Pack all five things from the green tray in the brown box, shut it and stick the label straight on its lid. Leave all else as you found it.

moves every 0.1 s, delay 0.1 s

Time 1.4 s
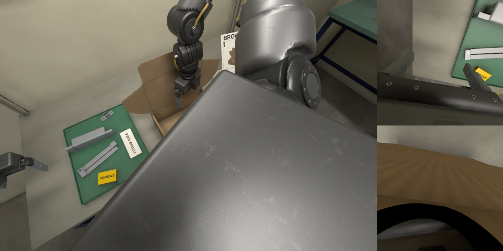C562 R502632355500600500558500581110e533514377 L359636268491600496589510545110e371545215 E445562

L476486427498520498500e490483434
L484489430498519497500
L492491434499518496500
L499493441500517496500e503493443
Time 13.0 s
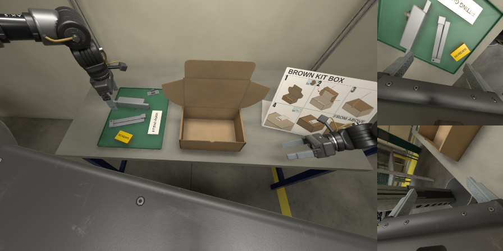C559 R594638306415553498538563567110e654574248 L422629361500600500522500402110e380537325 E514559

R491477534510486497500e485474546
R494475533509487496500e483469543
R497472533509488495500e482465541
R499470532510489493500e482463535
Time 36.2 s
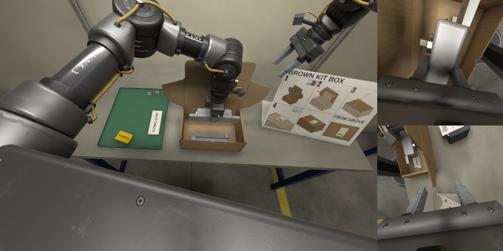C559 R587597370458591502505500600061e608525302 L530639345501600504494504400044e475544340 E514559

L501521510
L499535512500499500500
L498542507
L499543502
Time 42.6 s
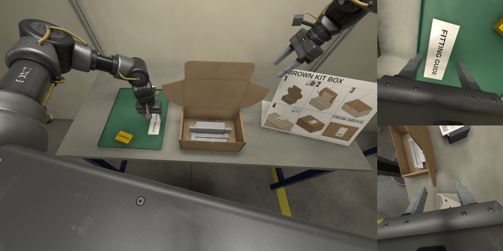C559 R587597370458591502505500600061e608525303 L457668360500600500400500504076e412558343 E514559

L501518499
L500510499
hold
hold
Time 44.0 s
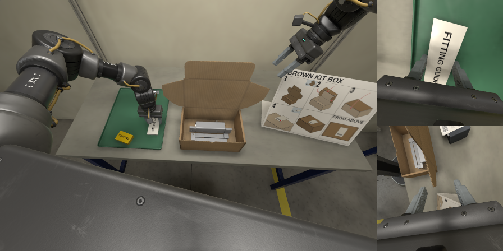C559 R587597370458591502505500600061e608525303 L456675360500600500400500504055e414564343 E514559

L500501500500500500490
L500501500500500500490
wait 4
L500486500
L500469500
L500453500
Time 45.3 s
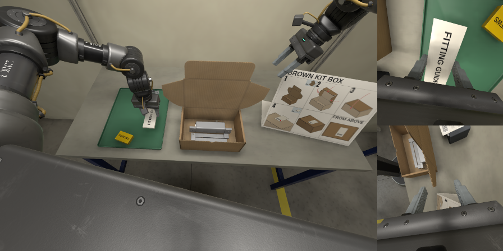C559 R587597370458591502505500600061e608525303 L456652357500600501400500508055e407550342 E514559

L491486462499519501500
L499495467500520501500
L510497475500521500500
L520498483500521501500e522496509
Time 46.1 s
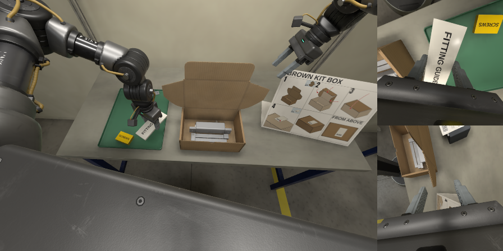C559 R587597370458591502505500600061e608525303 L464644338499600502419498559055e413543343 E514559

L544499504500520500500
L546500505500520500500
L547499506501520500500
L547500506501519500500
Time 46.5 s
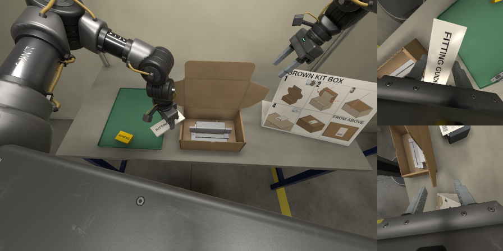C559 R587597370458591502505500600061e608525303 L482643339499600502441498580055e432543347 E514559

L548500506501520500500
L547499506501520500500
L547499506501520500500e546497494
L547500506501519500500e545497492
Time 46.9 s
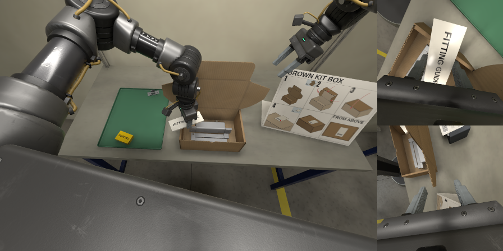C559 R587597370458591502505500600061e608525303 L500643341499600503463497593055e451543347 E514559

L547500506501519500500
L547499506501520500500
L543499506501519500500
L528499504500512500500
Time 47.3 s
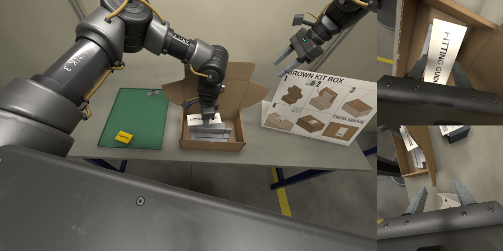C559 R587597370458591502505500600061e608525303 L522643344500600504495496600055e470543342 E514559

hold
hold
L498500500
L499502501
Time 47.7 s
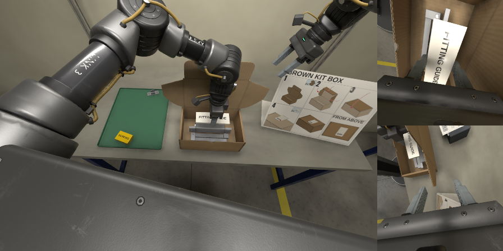C559 R587597370458591502505500600061e608525303 L529643345500600504506496600055e476543340 E514559

L500516506
L499530511
L499539509
L499539504
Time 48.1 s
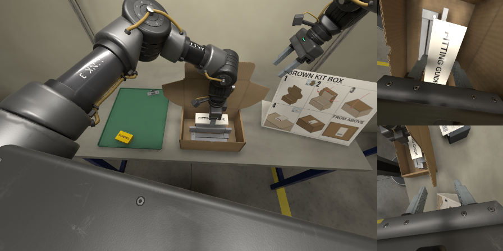C559 R587597370458591502505500600061e608525303 L529648347500600504505496600055e477548340 E514559

L500531500
L499519500501500500512
L500508499
hold
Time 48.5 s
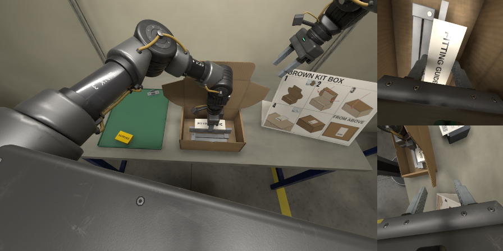C559 R587597370458591502505500600061e608525303 L529662349500600504505496600055e480558338 E514559

hold
hold
hold
hold
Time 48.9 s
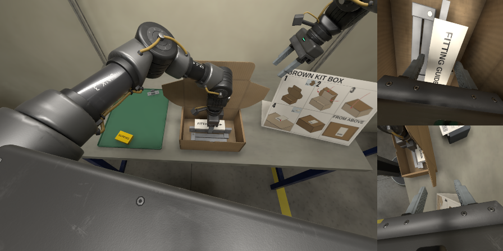C559 R587597370458591502505500600061e608525303 L529664349500600504505496600067e480558338 E514559

hold
hold
hold
L500499500
hold
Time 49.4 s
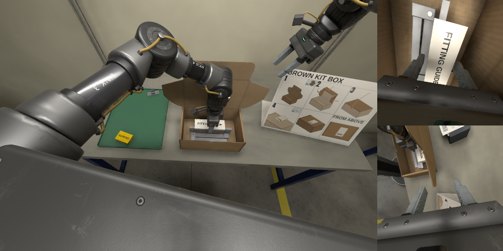C559 R587597370458591502505500600061e608525303 L529663349500600504505496600067e480558338 E514559

hold
hold
L500476499
L498454497500500500510
L488448495500496499500
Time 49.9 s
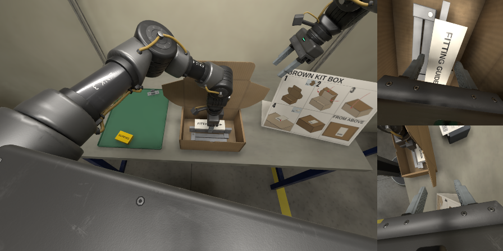C559 R587597370458591502505500600061e608525303 L529660348500600504505496600067e479555339 E514559

L474456492500491500500
L459473490500486500500e462477511
L448489490499482500500e453488512
L444499489499480499500
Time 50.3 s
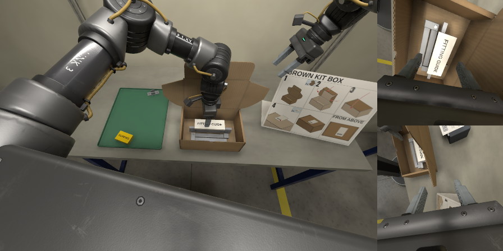C559 R587597370458591502505500600061e608525303 L519642346500600505494495600077e467542343 E514559

L443501489499480499500
L444500488499480500500
L445500488499480501500
L450500489500480500500
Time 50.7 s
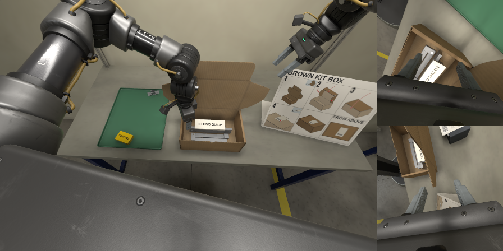C559 R587597370458591502505500600061e608525303 L496642341500600504465496594077e444541347 E514559

L454500491500480500500e458500497
L459500493499480500500e463499495
L464500495499480500500e467499494
L468500495500481500500e470501494
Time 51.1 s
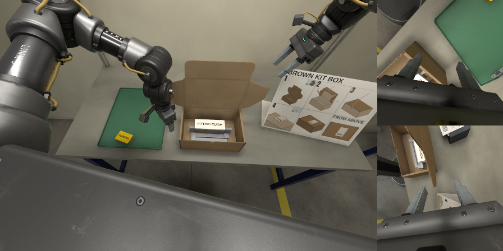C559 R587597370458591502505500600061e608525303 L476641338499600504439496579077e426541346 E514559

L471499496500481500500e471499494
L473500496500480500500
L474501497500480500500
L476501498499480500500
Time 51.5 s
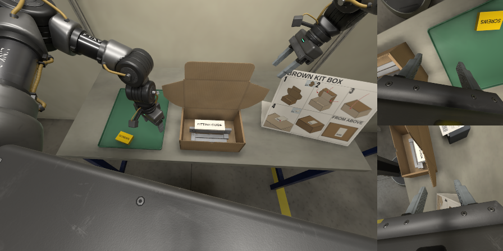C559 R587598370458591502505500600061e608525303 L465642336499600504421497562077e413542343 E514559

L478500499500480499500
L479499498500481499500
L480499498500481500500
L481500499500480500500
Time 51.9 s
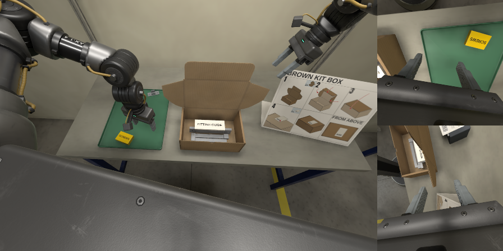C559 R587598370458591502505500600061e608526303 L454643335499600503406498533077e402543339 E514559

L483500500500480500500
L484500500500481500500
L484500500500480500500e484499491
L484500499500480499500e484497490
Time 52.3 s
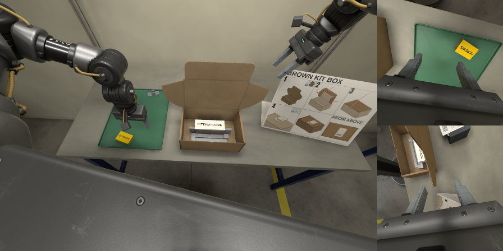C559 R587598370458591502505500600061e608526303 L446643335498600502400498504077e395544336 E514559

L485499499500481499500
L486499500500481500500
L486500500499480500500
L487500501499480500500
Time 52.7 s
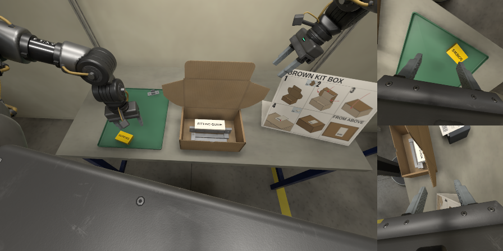C559 R587597370458591502505500600061e608525303 L440642335499600502403499475077e388542332 E514559

L486500501500480500500
L486501500500480500500
L486501500500481499500
L486501500500481499500
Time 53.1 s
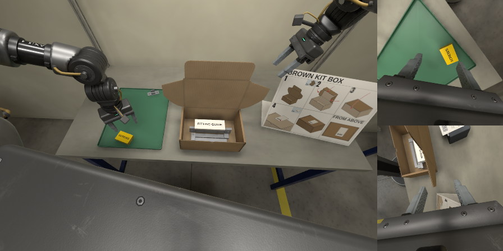C559 R587597370458591502505500600061e608525303 L434642335499600501415499448077e382543328 E514559

L486502500500480500500
L486504500500480500500
L486506501500480500500
L487509501500481500500e491504492
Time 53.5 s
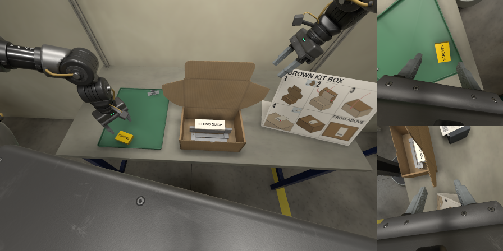C559 R587597370458591502505500600061e608525303 L428643335499600500433500425077e376545323 E514559

L486513500500481500500e491505492
Re500500500 L488524500500483500500e492517493
L490532500500485500500e494524495
L493523500500491500500
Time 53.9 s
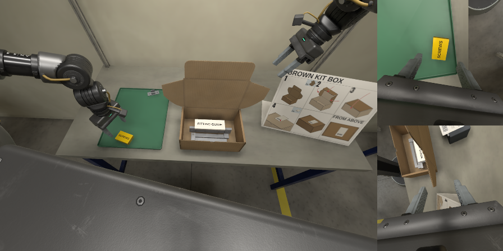C559 R587597370458591502505500600061e608525303 L422649336500600500456500410077e373549320 E514559

L497508500
hold
hold
hold
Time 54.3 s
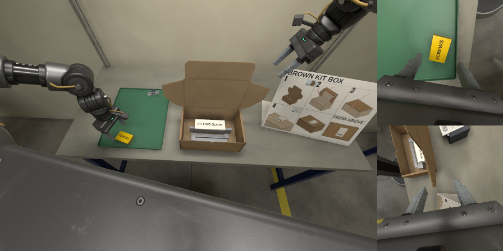C559 R587597370458591502505500600061e608525303 L420655335500600500463500407077e372553319 E514559

hold
L502516503500500500493
L504532505
L503537504
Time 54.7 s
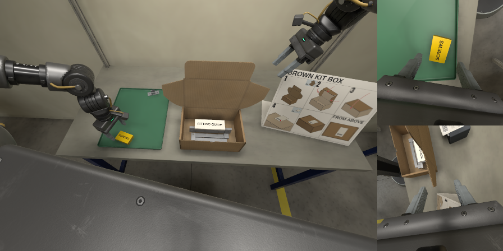C559 R587597370458591502505500600061e608525303 L421657336500600500463500407077e373554320 E514559

L501532502
L500525500
L500518499501500499460
L500510500501500499460
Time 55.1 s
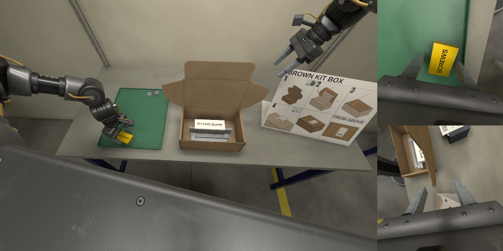C559 R587597370458591502505500600061e608525303 L421672337499600500463499407070e377562322 E514559

L500504500500500500460
L500502500500500500490
L500502500500500500490
L500502500500500500490
